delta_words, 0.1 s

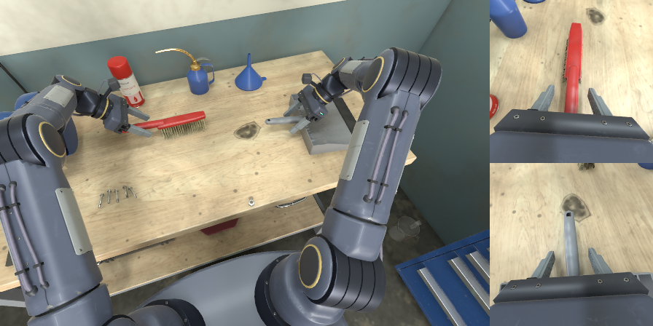R 155 606 575, -62 78 -11, -18 0 98, 66. L -319 582 537, 62 76 21, 32 0 -95, 66. Camera 644, 0 83 56, 100 0 0

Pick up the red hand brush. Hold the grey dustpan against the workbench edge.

R right 0 tipaway 0 close 40 L left 1 near 1 close 40
